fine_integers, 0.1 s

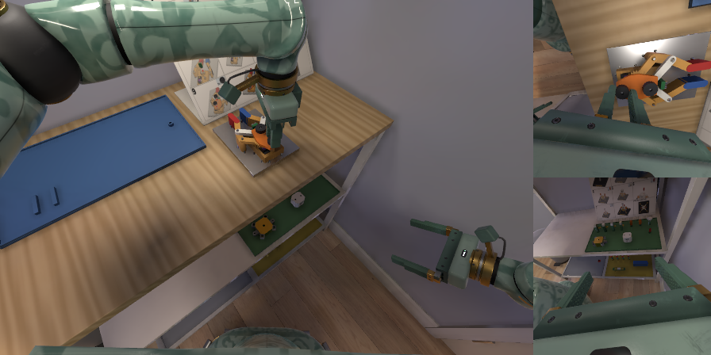R 381 -344 697, 55 65 -52, 77 -64 2, 110. L 536 -7 895, -1 1 -100, 96 28 0, 23. Base. Camera 195 1 1234, 57 1 -82, 2 -100 0
38108,-34434,69705,-21997,-10502,-12425,11000,53612,-681,89520,-18793,-25050,-75,2325,0,0,0

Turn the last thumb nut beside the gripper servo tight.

38109,-34419,69690,-21997,-10502,-12429,11000,53593,-668,89387,-24043,-20077,101,0,-4,2,2
